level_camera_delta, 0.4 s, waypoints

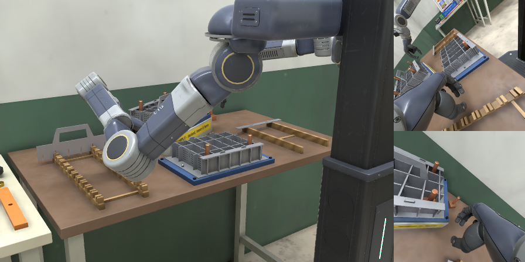R 88 381 1598, -1 100 0, -52 0 86, 32, tips 15 23 124, 24 70 125, 7 70 125, -10 40 66, -21 39 60. L -180 428 1146, 0 100 0, -82 0 -57, 19, tips 15 -30 124, 24 -64 125, 6 -64 125, -10 -41 66, -21 -39 59. Base. Camera 505, 0 30 95, 100 0 0

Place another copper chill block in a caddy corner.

R436502567500498499501t500500500i500500500m500500500l500500500 L500500500500500500501t500499500i501500500m500500499r500500500l500500500 B500500500
